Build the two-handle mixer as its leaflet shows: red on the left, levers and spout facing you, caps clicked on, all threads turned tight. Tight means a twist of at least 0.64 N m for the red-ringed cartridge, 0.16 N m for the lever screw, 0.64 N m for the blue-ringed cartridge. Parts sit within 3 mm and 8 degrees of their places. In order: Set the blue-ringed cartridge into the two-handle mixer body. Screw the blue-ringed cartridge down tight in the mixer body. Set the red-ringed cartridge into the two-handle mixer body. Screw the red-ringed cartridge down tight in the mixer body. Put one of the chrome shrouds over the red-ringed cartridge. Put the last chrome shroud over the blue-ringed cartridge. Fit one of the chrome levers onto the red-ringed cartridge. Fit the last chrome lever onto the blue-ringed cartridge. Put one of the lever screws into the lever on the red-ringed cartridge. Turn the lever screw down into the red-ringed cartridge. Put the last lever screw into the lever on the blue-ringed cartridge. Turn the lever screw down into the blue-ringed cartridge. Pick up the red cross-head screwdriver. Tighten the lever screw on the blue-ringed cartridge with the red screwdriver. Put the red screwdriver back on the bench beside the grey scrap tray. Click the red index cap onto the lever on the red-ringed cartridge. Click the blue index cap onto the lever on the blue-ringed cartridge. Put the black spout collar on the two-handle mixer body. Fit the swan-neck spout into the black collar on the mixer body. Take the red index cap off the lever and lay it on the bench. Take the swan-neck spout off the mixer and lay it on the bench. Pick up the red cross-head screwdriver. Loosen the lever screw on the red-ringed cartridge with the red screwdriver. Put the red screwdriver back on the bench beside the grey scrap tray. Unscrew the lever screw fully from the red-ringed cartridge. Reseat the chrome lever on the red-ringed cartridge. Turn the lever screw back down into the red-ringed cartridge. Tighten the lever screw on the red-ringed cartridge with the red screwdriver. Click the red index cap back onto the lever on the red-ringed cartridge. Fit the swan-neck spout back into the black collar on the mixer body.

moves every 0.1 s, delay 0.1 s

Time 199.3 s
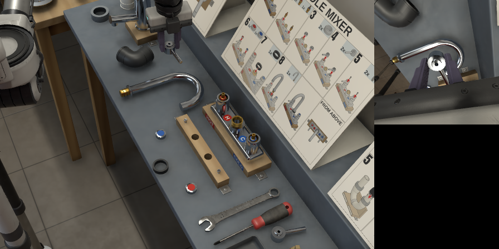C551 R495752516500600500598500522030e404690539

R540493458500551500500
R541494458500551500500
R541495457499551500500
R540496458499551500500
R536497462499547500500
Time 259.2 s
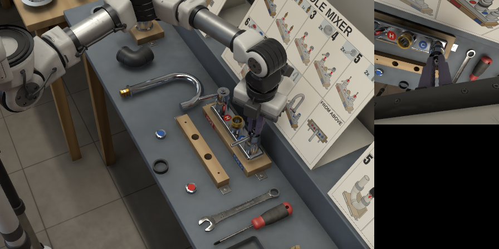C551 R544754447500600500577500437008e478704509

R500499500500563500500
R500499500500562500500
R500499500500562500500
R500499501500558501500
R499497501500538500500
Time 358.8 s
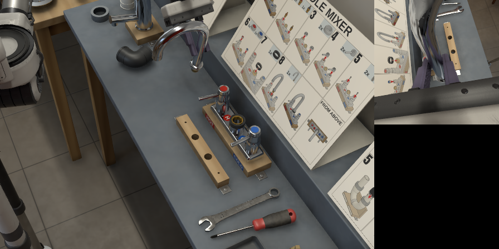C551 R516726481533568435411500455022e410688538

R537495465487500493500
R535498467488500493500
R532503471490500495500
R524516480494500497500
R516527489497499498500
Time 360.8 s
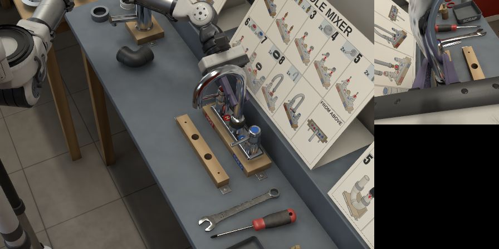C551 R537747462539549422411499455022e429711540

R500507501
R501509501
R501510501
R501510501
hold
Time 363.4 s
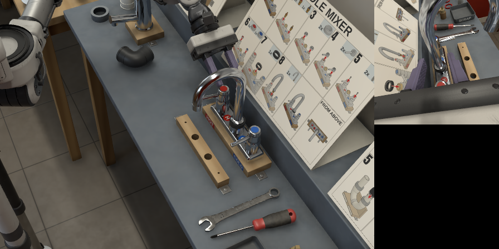C551 R529738474539549422411500455040e419708542

R480469516e479492500
R487480510
hold
R500499500
hold
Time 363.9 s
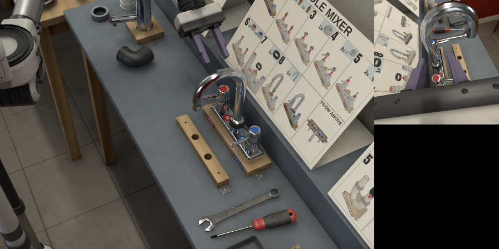C551 R522727479539549422411500455040e410704542

R500500500
hold
hold
R500501501
hold
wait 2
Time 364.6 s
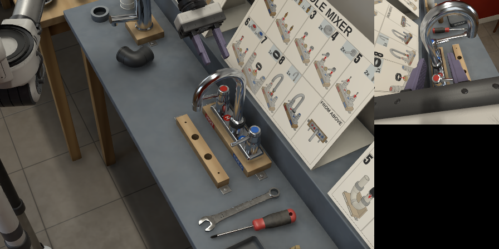C551 R522728480539549422411500455040e410704542

R502498500509510489500
R504496501519521478500
R505500501524528471500
R505506501525532469500
R505509502525535469500
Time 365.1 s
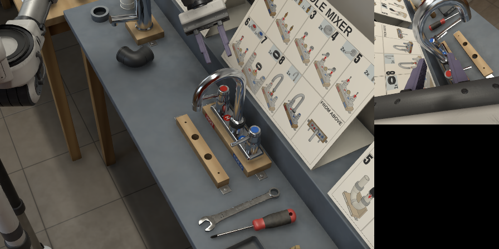C551 R524727480533557425408537488040e415706542

R505510502525536469500
R505510502523538470500
R505510502521540472500
R505510502519542473500
R505510502518543474500
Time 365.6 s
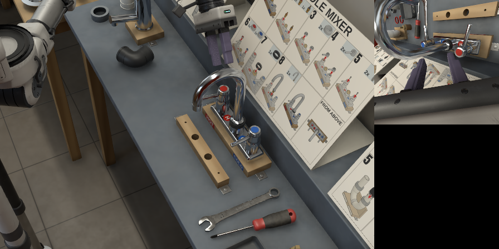C551 R526733481519573434456566561040e428712540

R504509502517544475500
R504509502515546476500
R504509502513547478500
R504510502511548479500
R504509502509549481500
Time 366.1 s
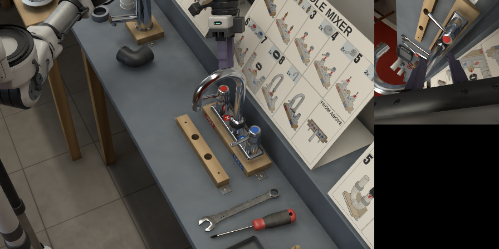C551 R529738482503585448553543573040e444716536

R504509503508550482500
R504509502506550483500
R503509502504551485500
R503509502503552487500
R504509502501552488500
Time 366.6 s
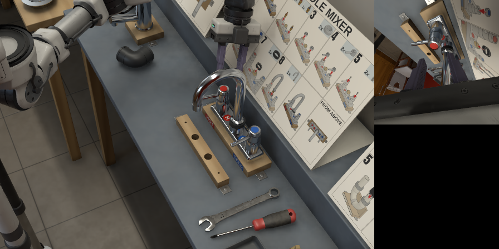C551 R530742483488591460598517511040e453718531

R504509502499552490500
R503508502497552492500
R500509500496545494500
R497510499496535496500
R497507500498520498500
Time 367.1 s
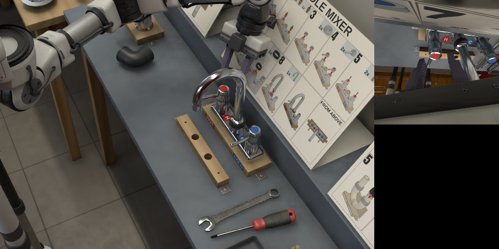C551 R531747484473593473573502431040e464718524

hold
hold
hold
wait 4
R496511496e492491506
R492523492
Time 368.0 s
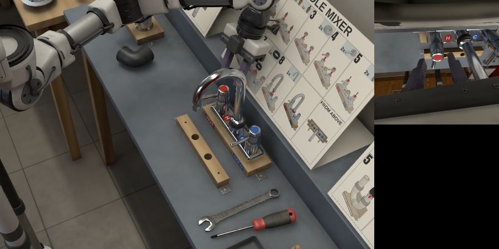C551 R531748484471593476564500423040e464718524

R491526493
R494522494
R496512497
hold
hold
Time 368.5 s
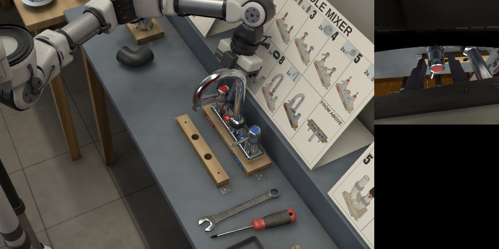C551 R527758480471593476564500423040e461721526

R500500500500500500495
hold
R500500500500500500495e495472504
Re495472504
R501500500500500500495
Re495471503
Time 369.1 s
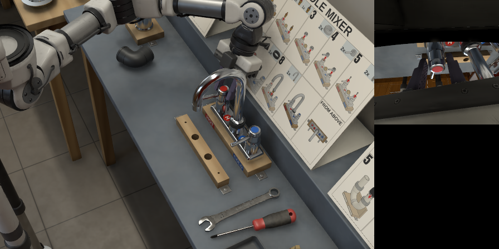C551 R527759480471593476564500423035e461721526

R500500500500500500495
hold
R500500500500500500495
Re495471504
R500500500500500500495
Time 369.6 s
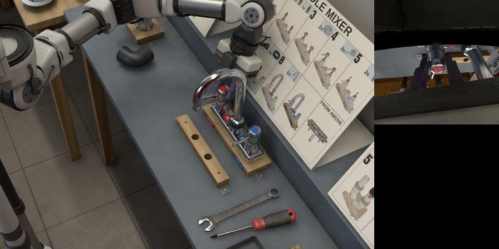C551 R527759481471593476564500423031e461721526

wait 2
Re495472504
Re495472504
Re495472504
Re495472504
Re495472504
Re495472504
Re495472504
Re495472504
Re495472504
Re495472504
Re495472504
Re495472504
R500500500500498500500
R500500500500495500500e496494503
R500500500500493500500e495492506
R500500500500492500500e494492506
R500500500500492500500e492493505
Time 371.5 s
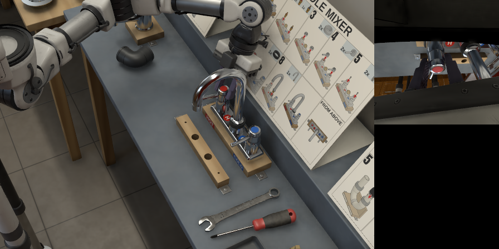C551 R527759481473593474569500428031e459719527

R500500500500491500500e493491505
R500500500500493500500
R500500500500497500504
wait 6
R501500500
hold
hold
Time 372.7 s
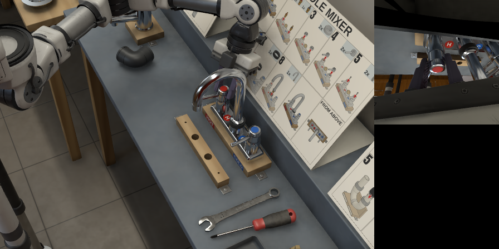C551 R527759481476593471576500435030e457716529

R501500500500500500510
R501500500500500500507
hold
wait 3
R500498500
R499494499
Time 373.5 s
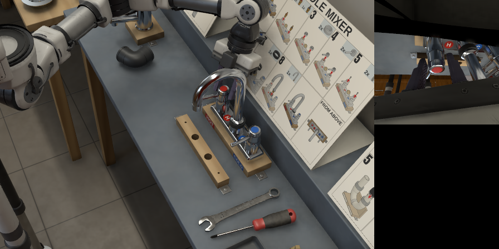C551 R528759481476593471576500435037e457716529

R499491499e497482501
R500490500e496478501
R500492500e498484500
Re499495500
hold
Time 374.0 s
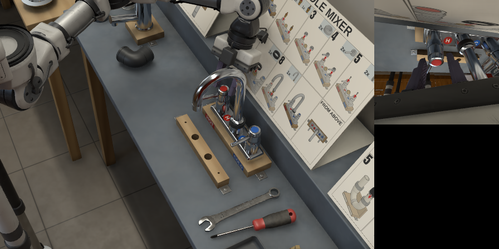C551 R527755480476593471576500435037e457709529

hold
R500500500500500500463
hold
hold
hold
hold
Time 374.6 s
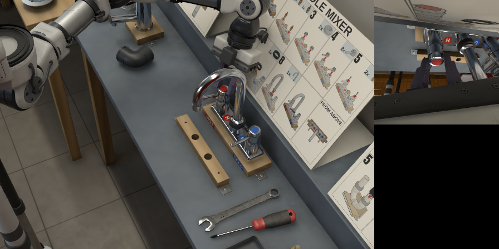C551 R527755480476593471576500435026e457709529

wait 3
R501498500
R501497500
R501495500
R501493500
R500494500
R500494500
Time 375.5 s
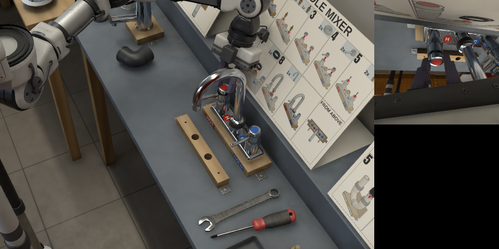C551 R527753480476593471576500435026e457708528

R499493500
R499493500e498490500
R500492500e498485499
R500492500e497484499
R500494499
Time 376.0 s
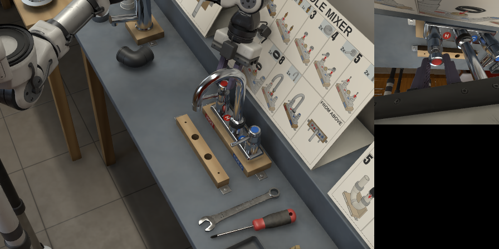C551 R527749481476593471576500435026e456704528

R500498500
hold
hold
R490496506500502500500
R479493512500505499500
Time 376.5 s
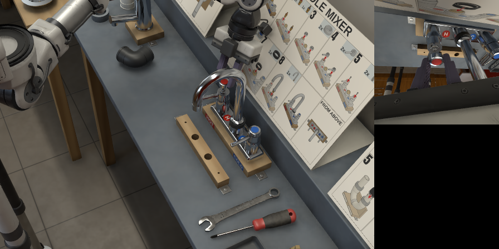C551 R527748480476593471576500435026e456702528

R466500521500508499500e468488515
R458513526500511500500e461490517
R455525528500512501500e461502517
R459533525500513501500
R467543521500513501500
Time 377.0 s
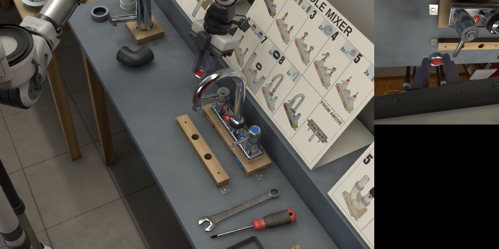C551 R510752491473593475566499424026e440700535

R476548515500512500500
R486547509500511500500
R493541505500509500500
R497531503500506501500
R499522501501504500500
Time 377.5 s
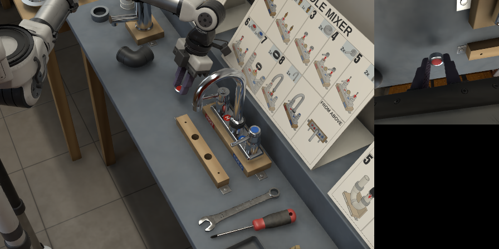C551 R499774498468593481549499413026e432712539

R500513500
R500509500
R500507500
R500506500
hold
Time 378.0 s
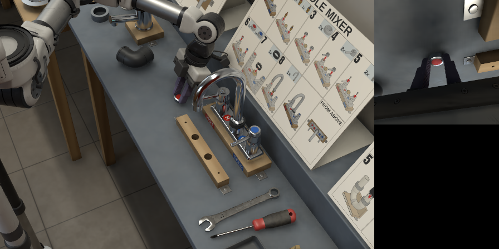C551 R499782498467593483545500411026e433715539

hold
hold
R500501500500500500512
hold
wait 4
R500498500500499500500
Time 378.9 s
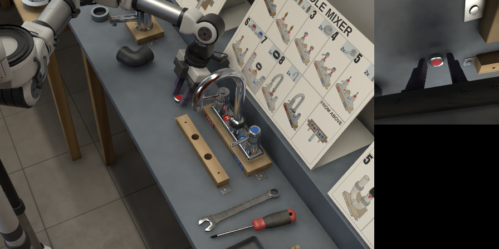C551 R499783498467593483545500411038e433716539

R500492500500497500500
R501484500501491500500
R501479499504476501500
R502478498506460502503
R502478497506451503500e481481503
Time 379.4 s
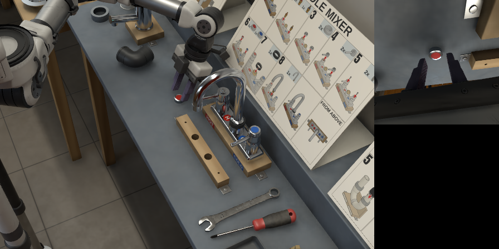C551 R499777498470593480559502420038e431712540

R503478497504450505500e481479502
R504478497502450507500
R504478496501450508500
R505477496500450509500
R506477495498450511500
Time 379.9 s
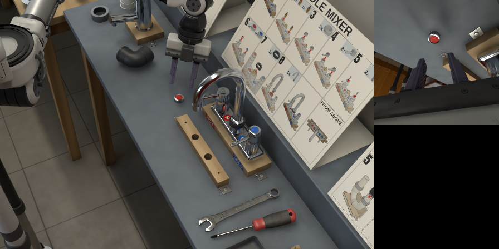C551 R501765497485593466599514496041e422702540

R507478494496451512500
R508479493494452514500
R510479492492452515500
R512480492491452516500e493477494
R514482491490454518500
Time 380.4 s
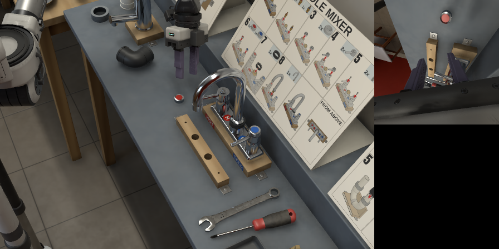C551 R505754493501588452561538569041e415692539

R515483489488455519500e498493498
R517486487486456520500e499497499
R518489487485457521500e500500500
R519491486484458523500e503501500
R520493486482459524500
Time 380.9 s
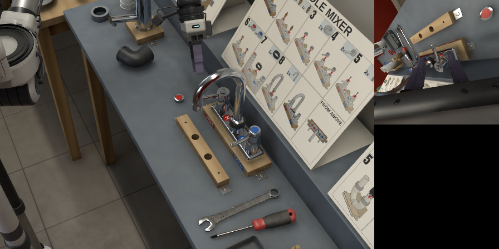C551 R513746488515578440479562576041e415686537

R520495486480460525500e506496498
R520495486479461526500e506501500
R520495485478463527500e507502500
R520495485477465528500
R520495486475467529500
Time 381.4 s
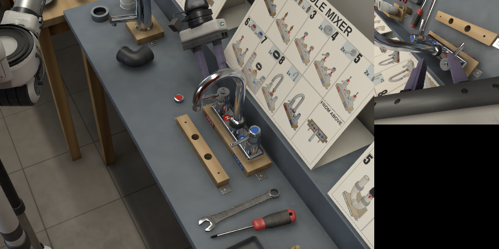C551 R523743480529565430416553514041e418686537

R519495487475469528500
R516499487478475524500
R511502487483482518500
R506502491491490510500
R502501497
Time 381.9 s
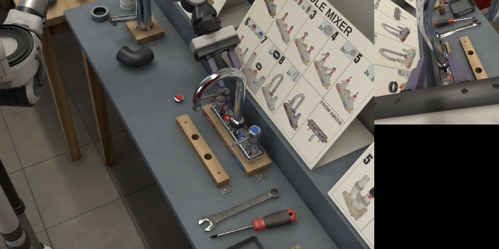C551 R532741473539551423410504457041e423685536

hold
hold
R504505493
R508510486
R509512483
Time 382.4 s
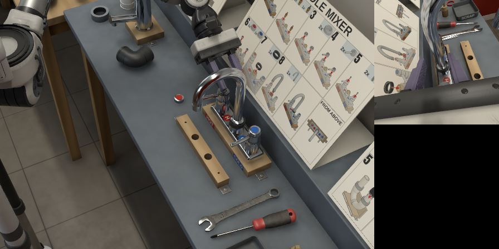C551 R533742471540550423411501454041e425685535

R508510485
R507509486
R506508488500500500500
R504505492
hold
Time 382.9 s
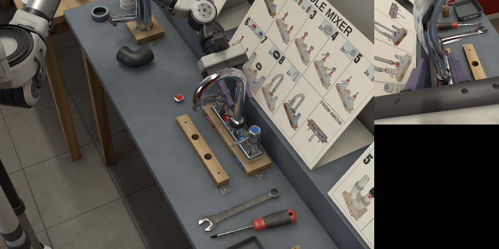C551 R537748463539550423411500455041e432687535

hold
R500500501500500500460
R500500500
hold
hold
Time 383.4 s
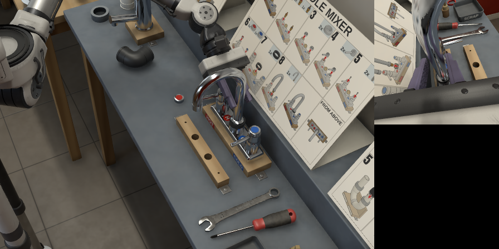C551 R537748462539550423411500455026e432688535

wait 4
R501498501
R501496501
R501493501
R501491501
R501488501
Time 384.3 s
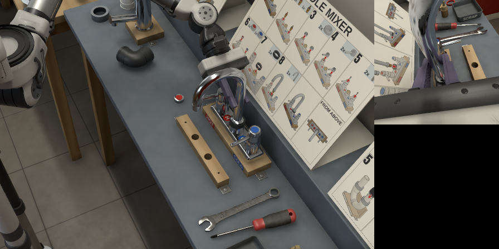C551 R536748462539550423411500455022e432687534

R501486501
R500490501
R501493501
R500491500
R500489500
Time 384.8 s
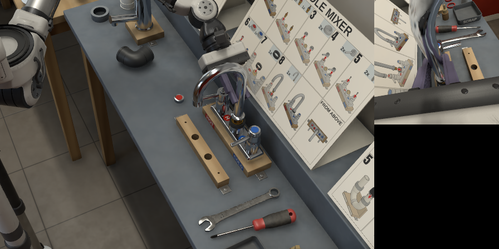C551 R537744462539550423411500455022e431685534

R500487500
R500487500e497499501
R499491500e496501502
Re499502501
R500499500
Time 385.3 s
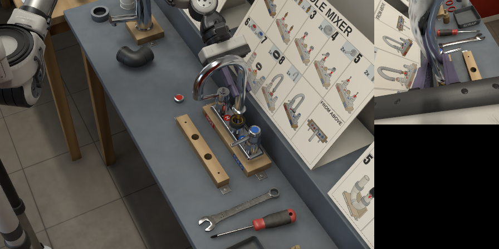C551 R537738463540550423411501455022e430683534

hold
R500496500
R499483500500501499500e496500501
R497471501503504497500e493503503
R490472505510511490500e489504504
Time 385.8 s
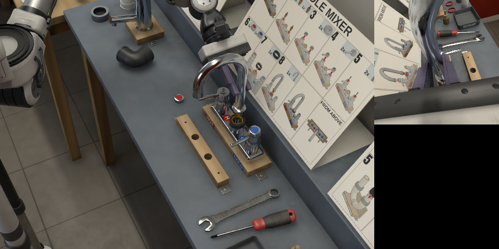C551 R537736462540550423411501455022e429683534

R483482509516518482500e486502504
R476493512519523478500
R473499513519525478500
R473503514518526479500
R473506514517527479500
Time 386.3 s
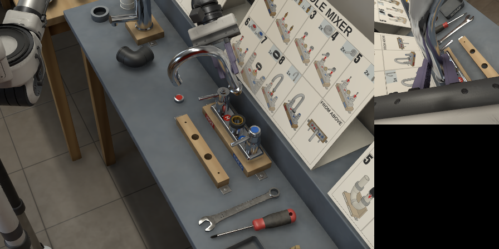C551 R528727467533560427408538490022e421684536

R472507514516528480500
R472508514516528480500
R473508513515529481500
R473509513514530482500
R473510514513531482500
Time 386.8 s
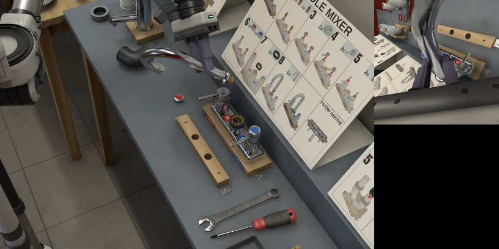C551 R514731475522570433438564546022e413692539

R472510514513532483500
R473510514512532483500
R473510513511533484500
R473510513509534485500e490513502
R473510514509534486500e488508501
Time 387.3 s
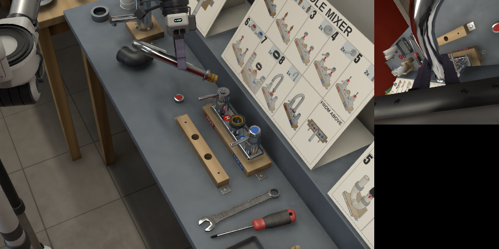C551 R498737483509580441504559581022e406703542

R473510514508535486500e489511501
R474510514507536487500e493514501
R475512515505536487500
R476513515505536488500
R477514515504536489500
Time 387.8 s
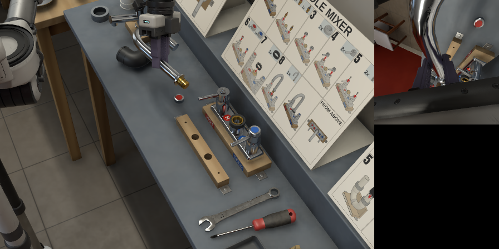C551 R486742489497586449560542568022e402710542

R478515516503537490500e492508500
R480518516501537490500e489496499
R483519516501537490500e491484498
R486521516500537491500e496483498
R490522516499538492500e500482499
